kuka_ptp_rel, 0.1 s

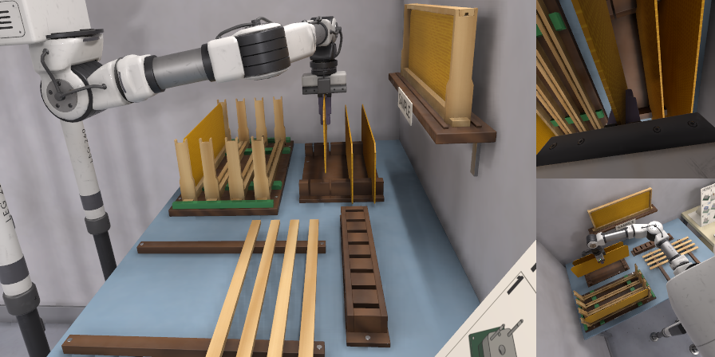R joints 5 98 -91 84 98 -90 -11, 704 351 157, 0 0 -100, 100 -1 0, 3. Torso joints 647. Base. Camera 714 -818 458, -14 92 -36, 99 12 -7

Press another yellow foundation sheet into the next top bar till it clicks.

PTP_REL {A1 0.34, A2 1.59, A3 1.39, A4 2.19, A5 1.62, A6 -1.06, A7 2.13}
GRIP(0.0)
